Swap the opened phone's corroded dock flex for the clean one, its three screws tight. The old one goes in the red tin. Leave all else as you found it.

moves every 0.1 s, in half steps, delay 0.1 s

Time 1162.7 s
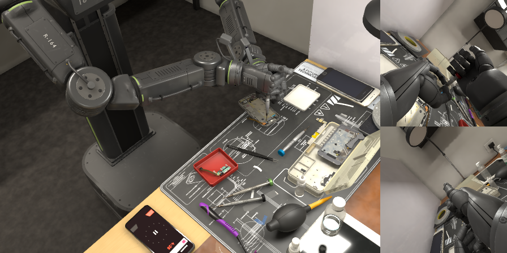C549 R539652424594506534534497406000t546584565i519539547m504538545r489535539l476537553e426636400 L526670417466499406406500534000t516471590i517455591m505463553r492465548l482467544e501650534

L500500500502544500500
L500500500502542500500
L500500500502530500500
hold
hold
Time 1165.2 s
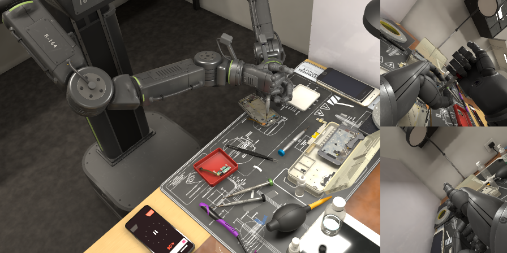C549 R540652424594505534534497406000t546584565i519539547m504538545r489535539l476537553e426636401 L526670417443500418418500557012t515478591i515443592m505463562r492466554l482467548e520634528

R496498498 L494494499500462500500l500500501
R496498496 L494496501500460500500l500499501
R495498494 L494498503500458500500
L496498502498458500500e363592502
L496500504498458500500
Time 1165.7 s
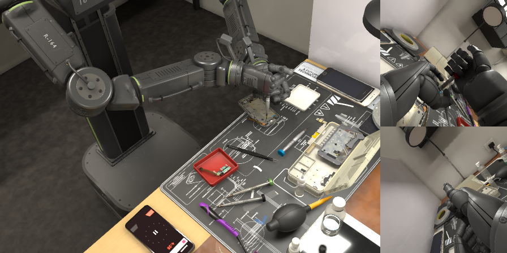C549 R539652424594505534534497406000t546584565i519539547m504538545r489535539l476537553e425636400 L525669416467500406406500533012t515478591i515443592m505463562r492466555l482467550e504648534

L499500506498456500500e345574467
L499500506500456500500e367554463
L496500504500456500500
L496500500500456500500e434520465
L496500500500464500500
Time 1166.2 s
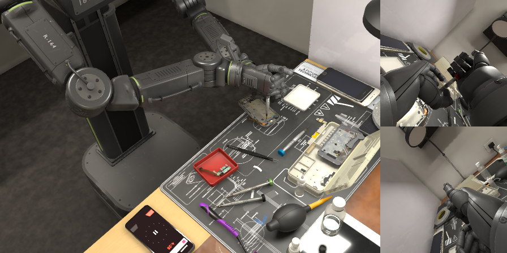C549 R539652424594505534534497406000t546584565i519539547m504538545r489535539l476537553e425637400 L526669417497500400400500503012t515478591i515443592m505463562r492466555l482467550e476663529

hold
hold
hold
hold
hold
hold
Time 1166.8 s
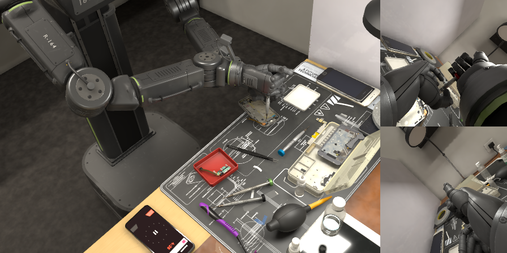C549 R539652424594505534534497406000t546584565i519539547m504538545r489535539l476537553e425637400 L527669417510500400400500490012t515478591i515443592m505463562r492466555l482467550e470664526

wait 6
R496500500
hold
hold
hold
Ri500501499
Rt499500500m500501499r500501499
hold
hold
hold
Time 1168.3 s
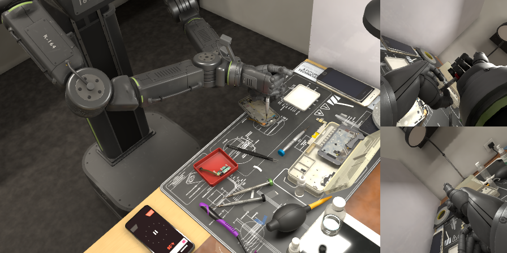C549 R539653424594505534534497406000t545584565i519539547m504537544r489535539l476537553e425637400 L527669417510500400400500490012t515478591i515443592m505463562r492466555l482467550e470664526

R498500500
Rt501500500
hold
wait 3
Lt500495500i500505500
L496500500
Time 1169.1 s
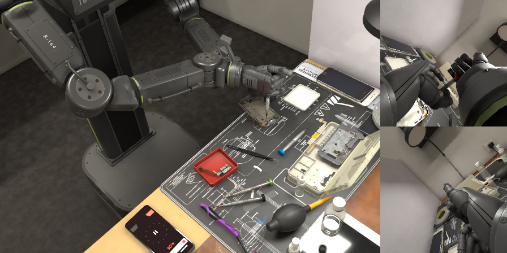C549 R539653424594505534534497406000t546584565i519539547m504537544r489535539l476537553e425637400 L527669417510500400400500490011t515477591i515444592m505463562r492466555l482467550e470664526

Li500505500
Li501505500
L498498500t500499500i501505500
Lt500499500i501505500
Lt500498500i500505500
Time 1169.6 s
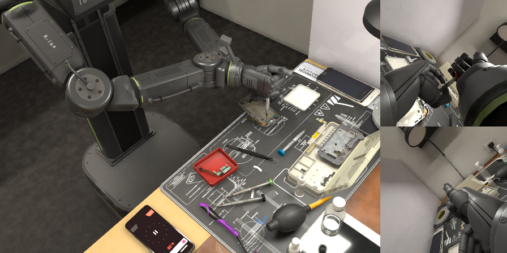C549 R539653424594505534534497406000t546584565i519539547m504537544r489535539l476537553e425637400 L526670417510500400400500490003t515473591i516451592m505463562r492466555l482467550e470664526

Lt500497500i500505500
Lt500500499i500501499
Lt500498498i500502498m500500499r500500499l500500499
Lt501495497i501504496m500500497r500500497l500500498
Lt501494497i501505496
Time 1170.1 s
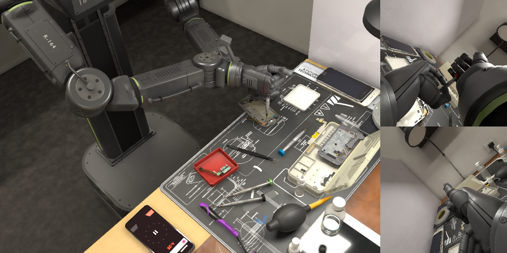C549 R539653424594505534535497406000t546584565i519539547m504537544r489535539l476537553e425637400 L526670417510500400400500490000t514472590i516455591m505463562r492466555l482467550e470664526

Lt501493497i501506497m500500497l501500498
Lm500500497r500500498l501499498
L498500500r500500498
Lm500500497r500500498l500500498
Lr500500498l500500498
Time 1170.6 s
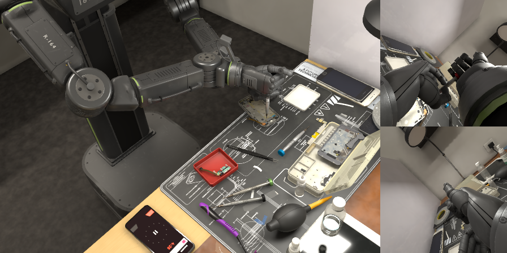C549 R539653424594505534534497406000t546584565i519539547m504537544r489535539l476537553e425637400 L526670417510500400400500490000t515472590i516455591m506463557r492466551l483466547e470664526

hold
Lm500500498r500500498l500500498
hold
L498500500
Lm500499498r500499499l500499499
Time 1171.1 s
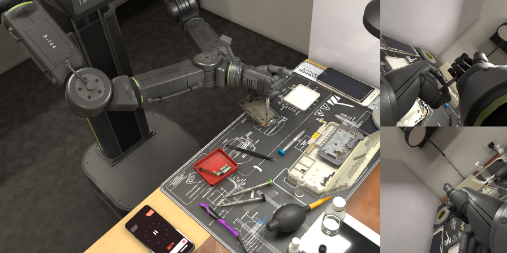C549 R539653424594505534535497406000t546584565i519539547m504537544r489535539l476537553e425637400 L526670417510500400400500490000t515472590i516455591m506463554r492466549l482466544e470664526

hold
L498500500
hold
Lr499499499
L498502498
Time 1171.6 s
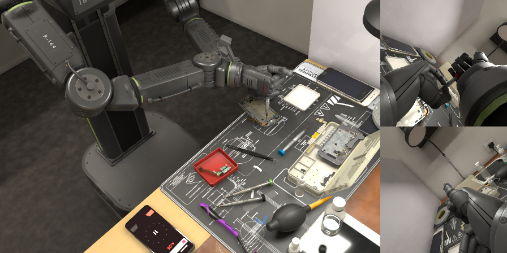C549 R539653424594505534535497406000t546584565i519539547m504537544r489535539l476537553e425637400 L526670417510500400400500490001t515472590i516455591m506462553r492466548l482465543e470664526

hold
hold
hold
hold
hold
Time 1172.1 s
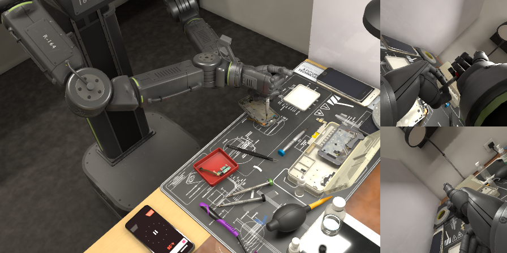C549 R539653424594505534535497406000t546584565i519539547m504537544r489535539l476537553e425637400 L526670417510500400400500490000t516472590i516455591m506462553r491465547l482465543e470664525

hold
hold
hold
hold
hold
hold
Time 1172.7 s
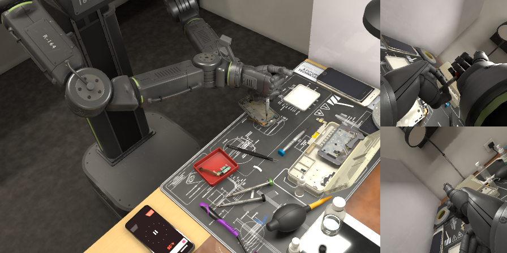C549 R539653424594505534535497406000t546584565i519539547m504537544r489535539l476537553e425637400 L526670417510500400400500490000t516472590i516455591m506462553r491465547l482465543e470664525

hold
hold
Ri500500499m500501499
Rt502499501i500500504m500500505r500500506l500501501
Rt506497501i500502512m500503518r501503516l500502503
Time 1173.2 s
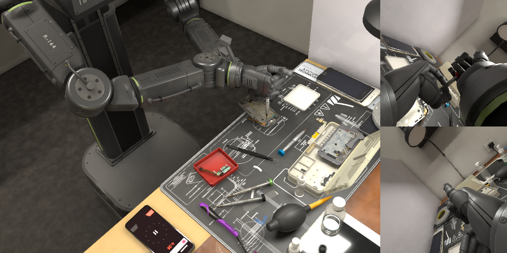C549 R539653424594505534535497406000t546584565i519539547m504537544r489535539l476537553e425637400 L526670417510500400400500490000t516472590i516455591m506462553r491465547l482465543e470664525

Rt507497502i500505518m500508522r500507523l500503505 Lt498493497r500499499
Rt507497501i500506516m500510519r500508522
Rm500507512r500508515l499503503
Rr500504507 Li501507496
Ri500502502m500501503l500501501
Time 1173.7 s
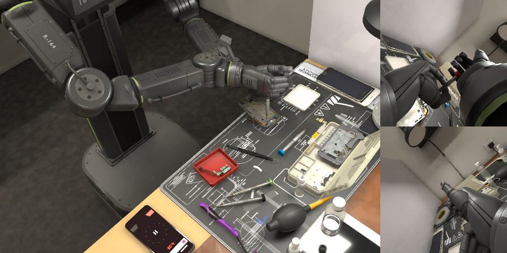C549 R539653424594505534535497406000t554581567i519544566m504545568r490542565l476540558e425637400 L526670417510500400400500490000t515471590i516455592m506462553r491464547l482465543e470664525

hold
hold
Rm499500500
hold
R500500502i500502501
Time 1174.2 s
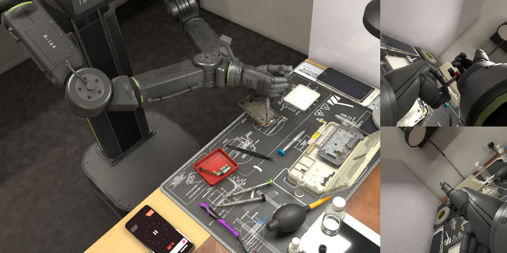C549 R539653424594505534534497406000t554581567i519544567m504547572r489544567l476541559e425637400 L526670417510500400400500490000t515471590i516455591m506462553r491464547l482465543e470664525

Ri501502501
Rm498498499
Ri501502501
Ri502502501
Ri502502501m498499499
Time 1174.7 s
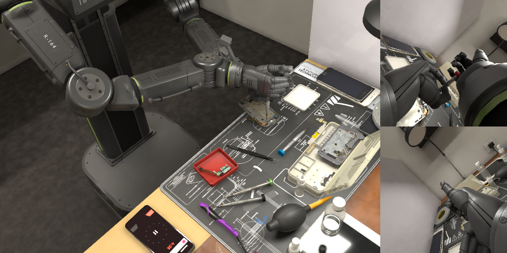C549 R539653424594505534535497406000t554581567i520542566m504546572r489544567l476541559e425637400 L526670417510500400400500490000t514471590i516455592m506462553r491464547l482465543e470664525

Ri502502501m497499499
R498496500502500498500
R496492500504500496500i503502501
R494488501506500495500i502503502m497500499
R494484501507500493500i503502501
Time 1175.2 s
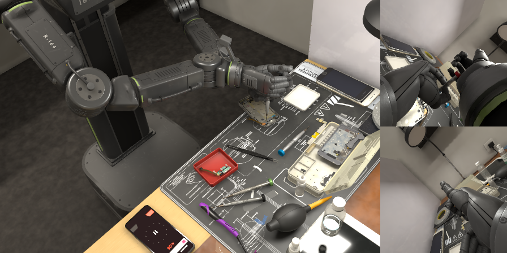C549 R539653424594504534535498406000t554581567i520540564m504544571r489544567l476541559e425637400 L526670417510500400400500490000t514471590i516455591m506462553r491464547l482465543e470664525

R494486501i502503502m497500499
L498498500
R498496500502500498500m496501499
hold
hold
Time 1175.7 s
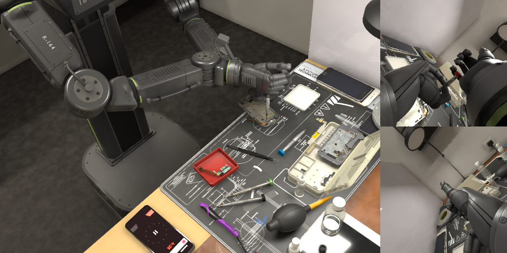C549 R538650424594501535535500406000t554581567i521539563m503543570r489544567l476541559e424637400 L526670417510500400400500490000t514471590i516455592m506462553r491464547l482465543e470664525

R498498502
hold
hold
hold
hold
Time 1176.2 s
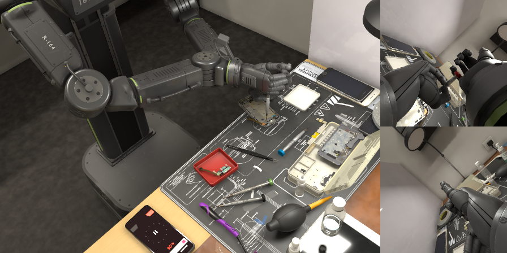C549 R538650424594500535535500406000t554581567i521539563m503542570r489544567l476541559e424637400 L526670417510500400400500490000t514471590i516455592m506462553r491464547l482465543e470664525

hold
hold
hold
Ri505502499m494500495r500498497l500499497
Ri506502493m493498488r500495490l500497492
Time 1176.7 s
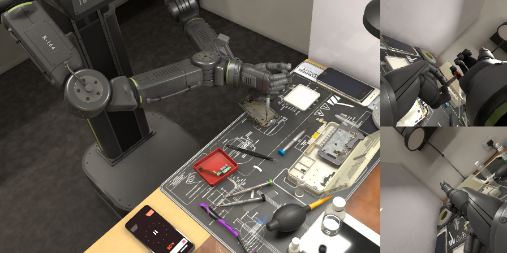C549 R538650424594500535535500406000t554581567i521539563m503542570r489544567l476541559e424637400 L526670417510500400400500490000t514471590i516455592m506462553r491464547l482465543e470664525

Ri506502494l500497492
Ri504501500m496500498r501497494l499500500
Rt499500500i502500501m498500500r501500500l499500500
Rt498501500i501500500m499500500r501500500
Rt497501500i500501499m500500499r500500499l500500499
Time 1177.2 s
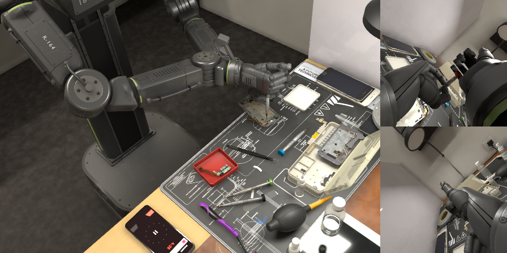C549 R538650424594500535535500406000t554581567i522536555m501539561r490539558l475539555e424637400 L526670417510500400400500490000t514471590i516455591m506462553r491464547l482465543e470664525

Rt496502499i499501499m501500498
Ri499501499
Rt496502499i499501499m501500498r500500499
Rt497501499i499500497m501500497r500500498
Rt497501500i499501497m501500497
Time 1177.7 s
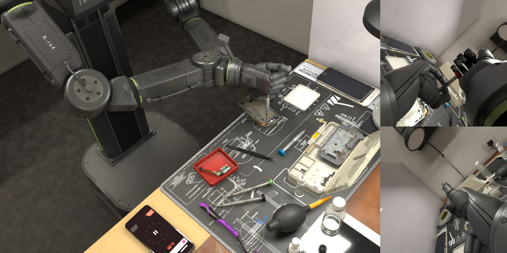C549 R539650424594500535535500406000t549583566i521537552m502539559r490539557l475538555e424637400 L526670417510500400400500490000t514471590i516455591m506462553r491464547l482465543e470664525

Rt498501500m501500497r500500498
Ri499501498m501500497r500500498
Ri499501498
Ri499501498m501500497r500500498
Rr500500498
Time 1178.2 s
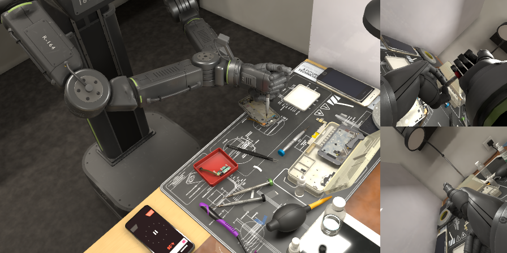C549 R539650424594500535535500406000t546584566i520538548m503539554r490539554l475538555e424637400 L526670417510500400400500490000t514471590i516455591m506462553r491464547l482465543e470664525

Ri500501499m501501498
Ri500501499m500501498r500500498
Rm500501498
Rm500501498r500500498
Rm500501498
Rm500501498r499500498
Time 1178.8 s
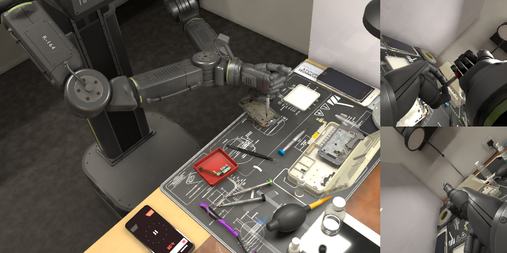C549 R539650424594500535535500406000t546584566i519539547m504540551r490539551l475538555e424637400 L526670417510500400400500490000t514471590i516455591m506462553r491464547l482465543e470664525

Rm500501497
Rr500500498
Lt501493497
Rm500501497r500501498
hold
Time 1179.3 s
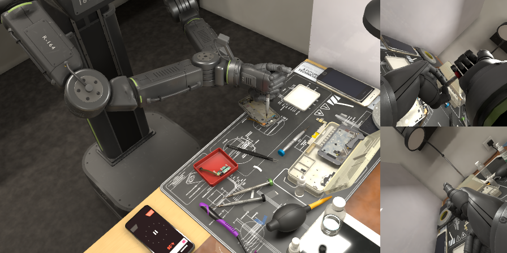C549 R539650424594500535535500406000t546584566i519539547m504539549r490538549l475538555e424637400 L526670417510500400400500490000t514471590i516455591m506462553r491464547l482465543e470664525

hold
Rm500501497r500501498
hold
hold
Rm500501497r500501498
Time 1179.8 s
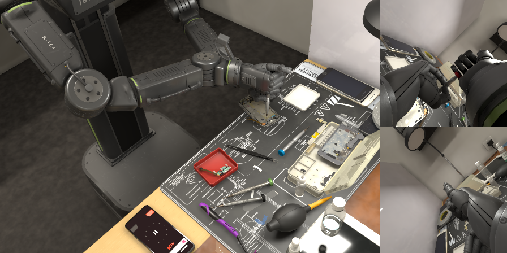C549 R539650424594500535535500406000t546584566i519539547m504538546r490538548l475538555e424637400 L526670417510500400400500490000t514471590i516455591m506462553r491464547l482465543e470664525

hold
hold
Rr500501498
hold
hold
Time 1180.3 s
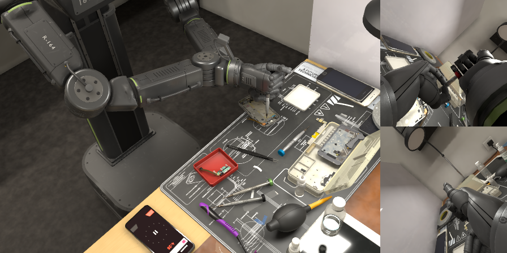C549 R539650424594500535535500406000t546584566i519539547m504537544r490538547l475538555e424637400 L526670417510500400400500490000t514471590i516455591m506462553r491464547l482465543e470664525

Rr500501498
hold
hold
Rr500501498
R500500498
hold
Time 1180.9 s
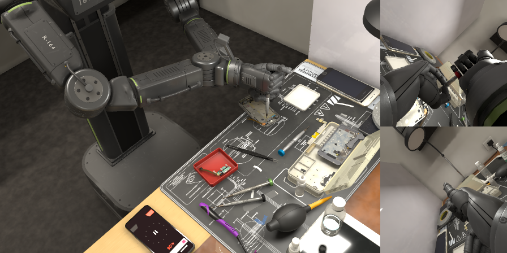C549 R539650424594500535535500406000t546584566i519539547m504537544r490537545l475538555e424637400 L526670417510500400400500490000t514471590i516455591m506462553r491464547l482465543e470664525

Rr499501498
hold
Rl500500499
Rr500501498
hold
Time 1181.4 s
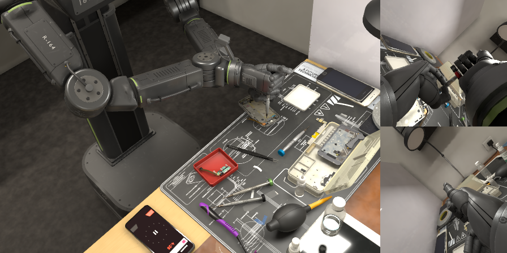C549 R539650423594500535535500406000t546584566i519539547m504537544r489536544l475538555e424637400 L526670417510500400400500490000t514471590i516455592m506462553r491464547l482465543e470664525

hold
Rr500501498
hold
hold
Rr500501498
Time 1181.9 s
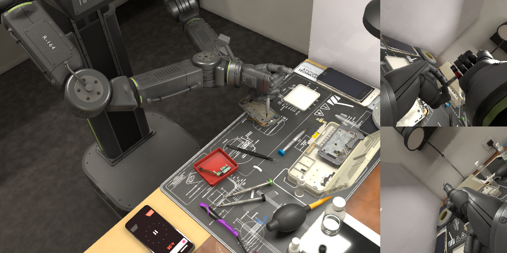C549 R539650423594500535535500406000t546584566i519539547m504537544r490536542l476538555e424637400 L526670417510500400400500490000t514471590i516455592m506462553r491464547l482465543e470664525

hold
hold
Rr500501498
hold
hold
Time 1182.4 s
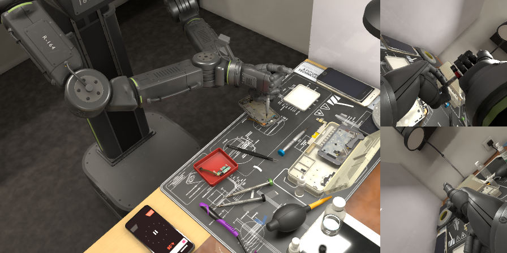C549 R539650423594500535535500406000t546584566i519539547m504537544r490535540l476538555e424637400 L526670417510500400400500490000t514471590i516455592m506462553r491464547l482465543e470664525

L498500500500512500500
Rr500501499 L500500500500526500500
L500500500500536500500
L500500500500538500500
L500500498500538500500
